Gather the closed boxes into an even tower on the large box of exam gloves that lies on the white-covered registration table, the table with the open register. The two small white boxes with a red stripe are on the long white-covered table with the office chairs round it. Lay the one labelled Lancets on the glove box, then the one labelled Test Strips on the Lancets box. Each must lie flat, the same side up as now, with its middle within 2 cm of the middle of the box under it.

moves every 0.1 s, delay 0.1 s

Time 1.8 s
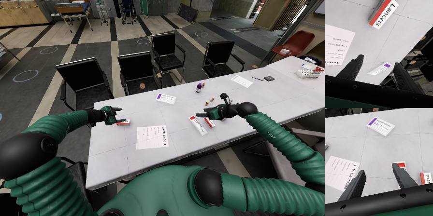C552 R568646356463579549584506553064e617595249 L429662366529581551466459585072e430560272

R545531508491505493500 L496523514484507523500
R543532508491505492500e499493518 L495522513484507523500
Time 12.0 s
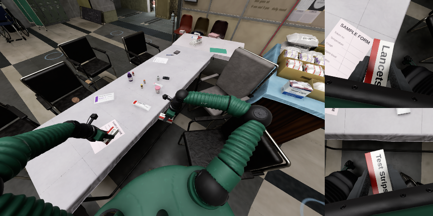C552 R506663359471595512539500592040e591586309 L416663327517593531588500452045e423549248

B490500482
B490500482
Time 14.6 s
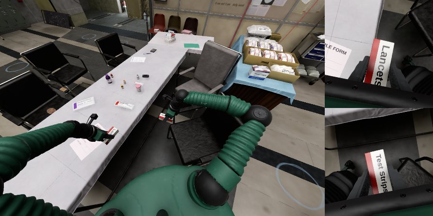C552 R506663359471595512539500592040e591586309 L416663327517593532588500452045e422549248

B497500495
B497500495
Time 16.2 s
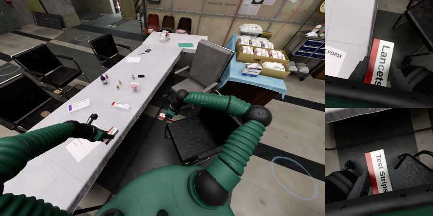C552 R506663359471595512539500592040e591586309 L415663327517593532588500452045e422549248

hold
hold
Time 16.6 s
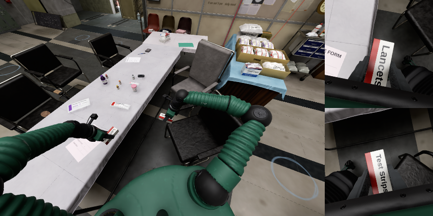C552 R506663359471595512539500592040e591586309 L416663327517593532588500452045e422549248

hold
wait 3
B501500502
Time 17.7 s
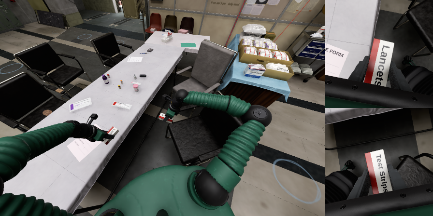C552 R506663358471595511539501592040e590585309 L415663326517593531588500452045e422549248

B478513484
B469519477
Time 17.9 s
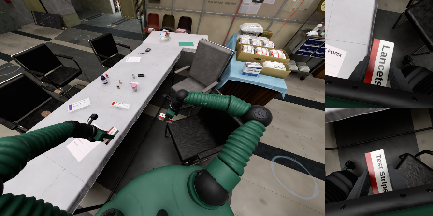C552 R506664358471595511539501592040e589585310 L415663326517594531588500452045e422548248

B461525471
B455529466
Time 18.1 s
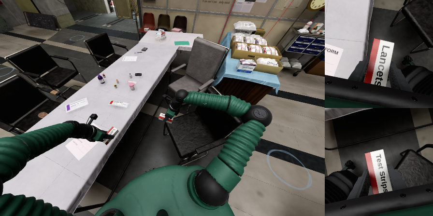C552 R505663358471595511539501592040e589585307 L415663326517594531588500452045e421548246

B450531462
B447533460
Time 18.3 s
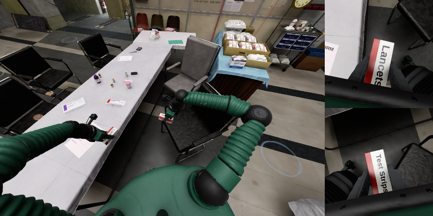C552 R506663358471595512539500592040e590585308 L415663326517593531588500452045e422549247

B445535458
B446535458
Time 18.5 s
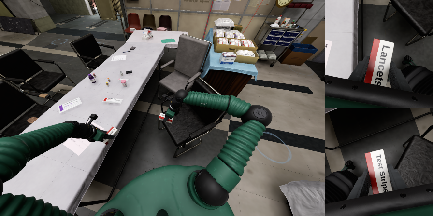C552 R506663358471595512539500592040e590585309 L415663327517593531588500452045e421549248

B448533460
B451530463
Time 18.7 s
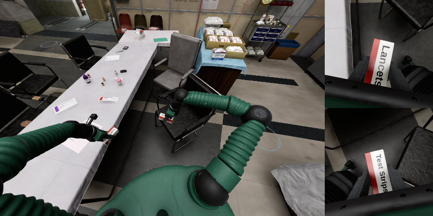C552 R506663359471595512539500592040e590585310 L415663327517593532588500452045e422549249

B456527467
B464523473
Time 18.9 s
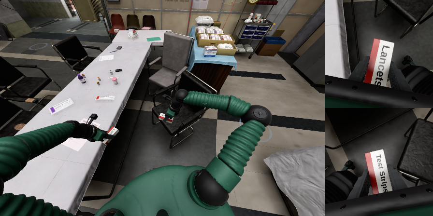C552 R506663359471595512539500592040e590586313 L415663327517593532588500452045e423549251

B472518479
B480512485
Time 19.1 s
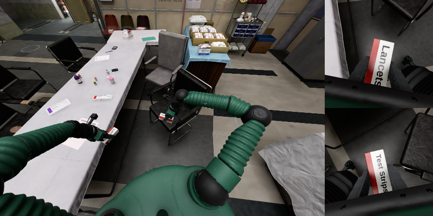C552 R506663360471595512539500592040e591586311 L416663328517593532588500452045e423549250

B490506492
B498500496
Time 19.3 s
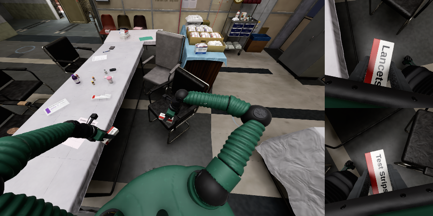C552 R507663360471595512539500592040e592586311 L416663328517593532588500452045e423549250

B503496495
B507493490
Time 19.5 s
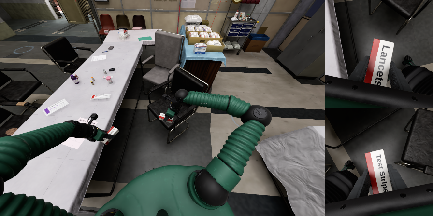C552 R507663359472595512539500592040e592586310 L416663327517593532588500452045e424549249

B510489484
B512486478
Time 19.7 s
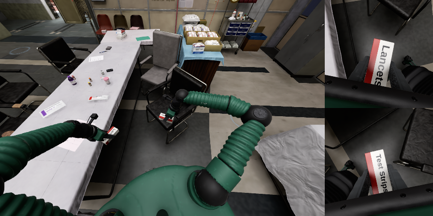C552 R507663359471595512539500592040e591586309 L416663327517593532588500452045e423549247

B515482472
B518479467
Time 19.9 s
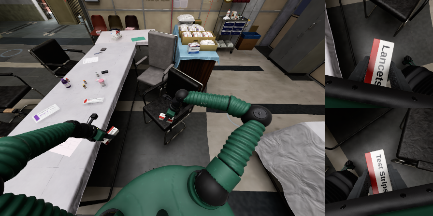C552 R507663359471595512539500592040e590586310 L416663327517593532588500452045e423549247

B520475462
B522472457
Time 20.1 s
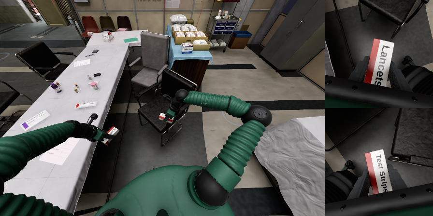C552 R507663359472595512539500592040e590586309 L416663327517593532588500452045e422549246

B525469452
B527466448
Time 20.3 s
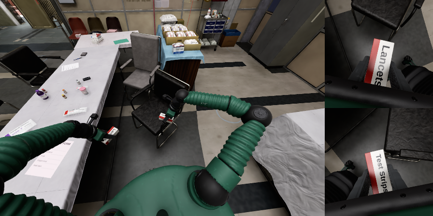C552 R507663359471595512539500592040e592586309 L416663327517593532588500452045e424549249

B529463443
B531460439
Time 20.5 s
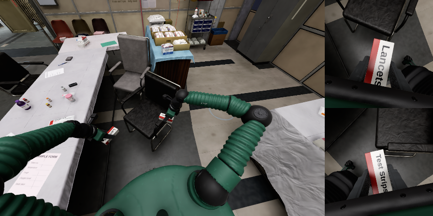C552 R507663359471595512539500592040e592586309 L416663327517593532588500452045e424549249

B533458436
B534455432
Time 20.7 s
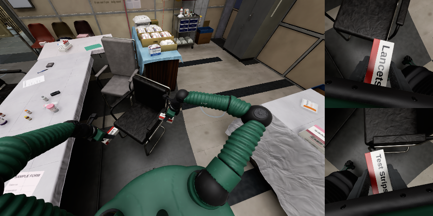C552 R507663359471595512539500592040e589586309 L416663327517593531588500452045e422549244

B536453428
B537451426
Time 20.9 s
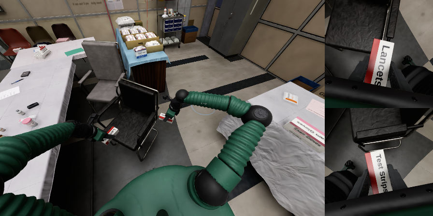C552 R507663359471595512539500592040e592586309 L416663327517593531588500452045e424549249

B538449424
B539448421
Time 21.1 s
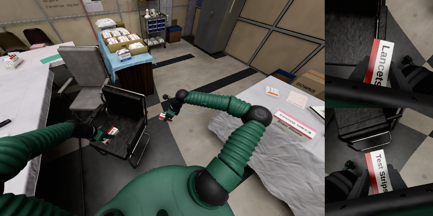C552 R507663359471595512539500592040e593586309 L416663327517593531588500452045e424549248

B540447419
B541446418
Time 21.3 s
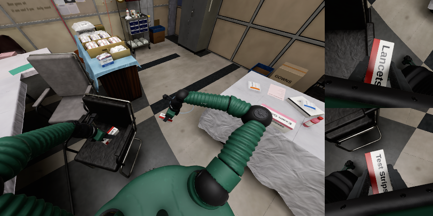C552 R507663359471595512539500592040e592586309 L416663327517593531588500452045e424549248

B542444417
B542444416
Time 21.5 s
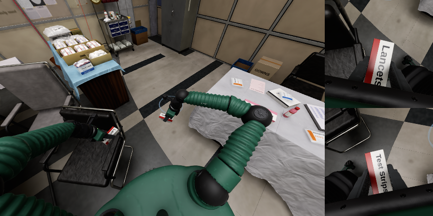C552 R507663359471595512539500592040e593586309 L416663327517593531588500452045e424549248

B541444415
B541444415
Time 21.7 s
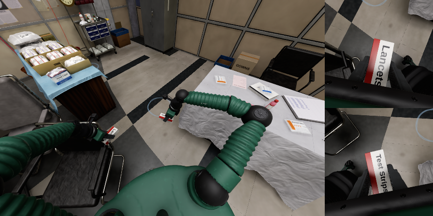C552 R507663358471595512539500592040e592586308 L416663327517593531588500452045e424549248

B542444416
B542444417
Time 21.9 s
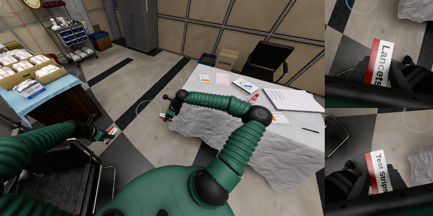C552 R507663359471595512539500592040e592586309 L416663327517593531588500452045e423549248

B541445418
B540447419
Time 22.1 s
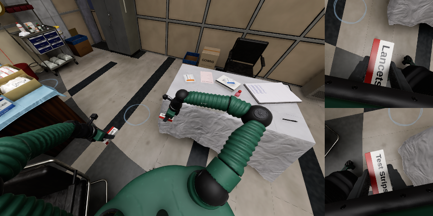C552 R507663358471595512539500592040e592585308 L416663327517593531588500452045e424549248

B539448421
B538449423
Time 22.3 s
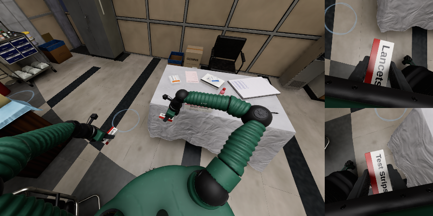C552 R507663358471595512539500592040e592585308 L416663327517593531588500452045e423549248

B536451426
B535453429
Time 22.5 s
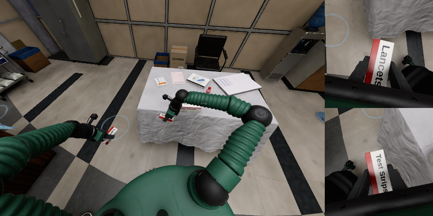C552 R507663358471595512539500592040e591585308 L416663326517593531588500452045e423549248

B534455432
B533458435
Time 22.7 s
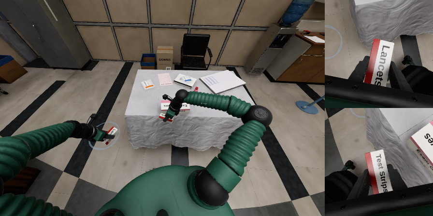C552 R506663358471595512539500592040e591585308 L416663327517593531588500452045e423549248

B531461439
B529463444
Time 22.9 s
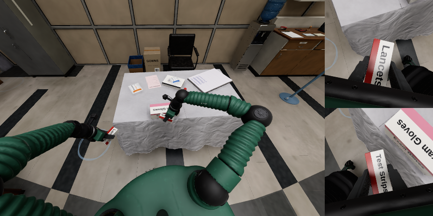C552 R506663358471595512539501592040e591585308 L415663326517594531588500452045e422548247

B527466448
B525469452
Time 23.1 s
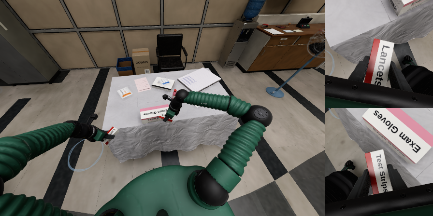C552 R506663358471595512539501592040e591585308 L415663327517593531588500452045e422549248

B522472457
B519475462
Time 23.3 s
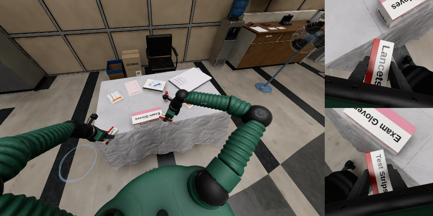C552 R506663358471595511539501592040e591585308 L415663326517594531588500452045e422548247

B517479467
B515483472
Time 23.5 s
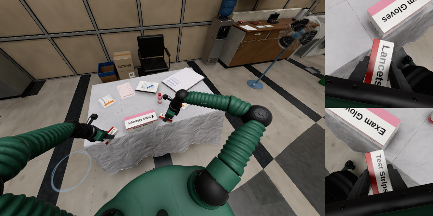C552 R506663358471595512539501592040e590585308 L415663326517594531588500452045e422549247

B512486478
B509489483
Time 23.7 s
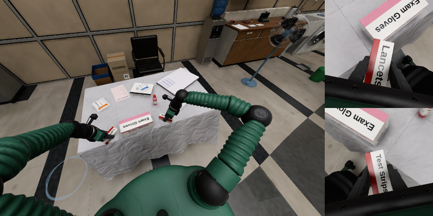C552 R506663358471595511539501592040e590585308 L415663326517593531588500452045e422549247

B506493489
B503497495
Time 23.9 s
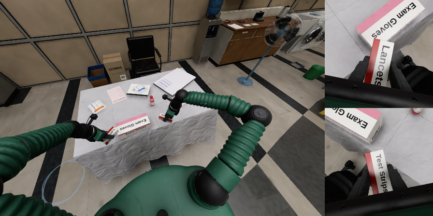C552 R506663358471595511539501592040e590585308 L415663326517593531588500452045e421549247

hold
hold
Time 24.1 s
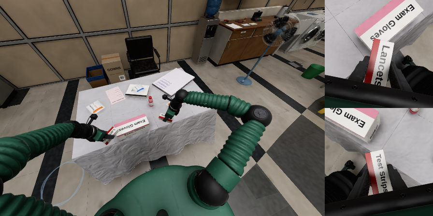C552 R506663358471595512539501592040e590585309 L415663327517593531588500452045e422549248

hold
hold
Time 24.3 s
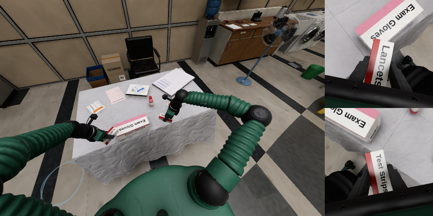C552 R506663359471595512539500592040e591585309 L415663327517593532588500452045e422549248

hold
R500499499500494499500 L507499508500504500500
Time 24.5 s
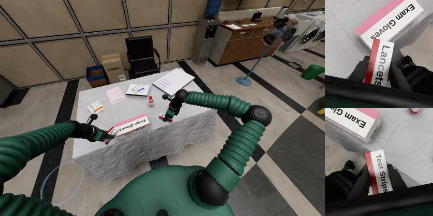C552 R506663359471595511538500593040e591586309 L416663327517593531587500451045e422549248

R500498498500487499500 L513499518500508500500
R499498498500484499500 L518500527499512501500
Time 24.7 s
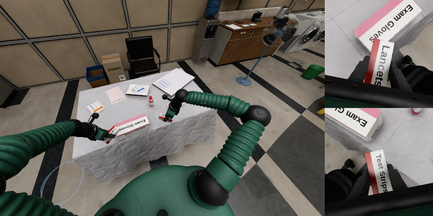C552 R506663359471595509530500595040e591587310 L418663331519593530585500447045e422550251

R500499498500484499500 L521502531499515501500
R500499498500484499500 L522504532500516500500
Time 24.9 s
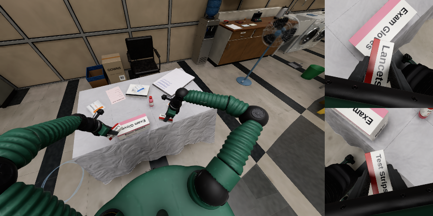C552 R506663358471596506519500598040e591589311 L423664337521594527578500438045e421553257

R500498497499484499500 L521505531501516500500
R500498497499484499500 L521507529501517500500
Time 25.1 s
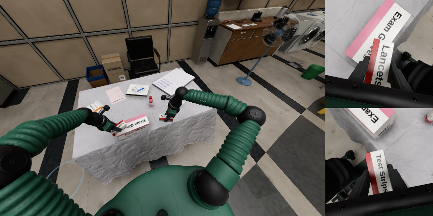C552 R506663358471596502507500600040e590591312 L427665344524594524570500429045e419557263

R500499498500485500500 L521510528501517500500
R500499498500485500500 L520514529501517499500
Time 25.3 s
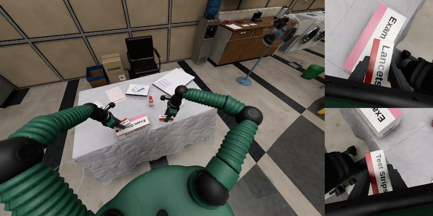C552 R506663358471596498495501600040e590593314 L432668350527594521561500421045e418563269

R499498497500484501500 L520518528501516499500
R499498497500484501500 L517523524502514499500
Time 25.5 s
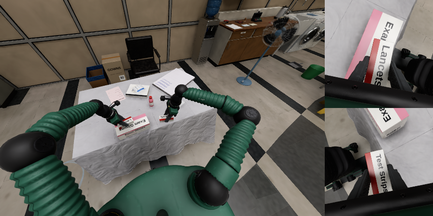C552 R506663357471595494481500598040e589595315 L437673358531594516548499412045e418570276

R500499498500485501500 L513525518502511499500
R500498497500485501500 L508523510502506499500
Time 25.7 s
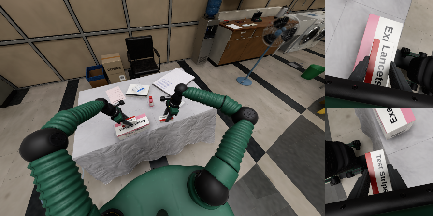C552 R506663357471595491470500595040e589596315 L440679361533593514541500409045e417576281

R499498497500485501500 L503518504
R499498497500490501500 L500509501501500500500
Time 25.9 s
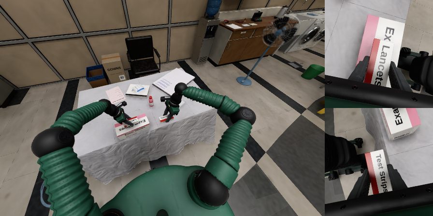C552 R506663357471595488462500592040e588598317 L440682362533593515541500409045e417580283

hold
L500498498
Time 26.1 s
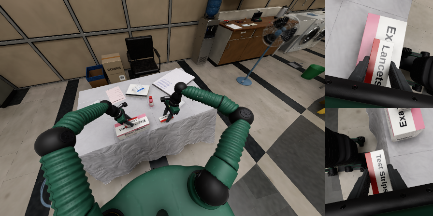C552 R506663357471595487459500591040e588599317 L440683362533593515541500409045e417580283

hold
hold
